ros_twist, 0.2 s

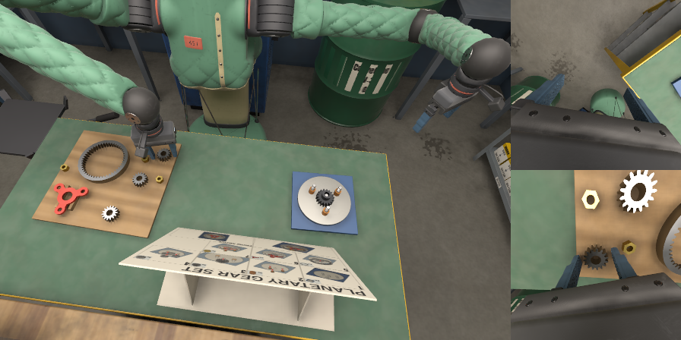R 578 -84 25, 0 0 -100, 19 -98 0, 55. L 494 704 129, 0 0 -100, 50 -87 0, 110. Camera 1044 203 746, -50 -1 -86, -4 100 2

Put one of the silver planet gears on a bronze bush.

right_twist: {linear: {x: 0.001, y: -0.002, z: -0.002}, angular: {x: -0.01, y: 0.02, z: 0.00}}
right_gripper: {position: 0.015}
left_twist: {linear: {x: 0.000, y: 0.000, z: 0.000}, angular: {x: 0.00, y: 0.00, z: 0.00}}
left_gripper: {position: 0.110}
